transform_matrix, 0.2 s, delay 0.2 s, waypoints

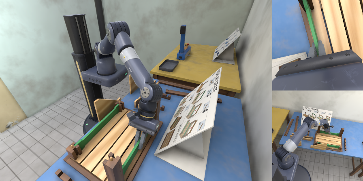R 578 -441 808, -1 -47 -88, -100 2 0, 9. Base. Camera 735 -723 1293, -41 72 -56, 88 48 -3
matrix: -0.018 -1.000 -0.011 0.578 -0.881 0.021 -0.473 -0.441 0.473 0.001 -0.881 0.808; gripper: 0.009
base: 0.000 0.000 0.000

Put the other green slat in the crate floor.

matrix: -0.013 -1.000 -0.012 0.578 -0.888 0.017 -0.459 -0.441 0.459 0.005 -0.889 0.808; gripper: 0.028
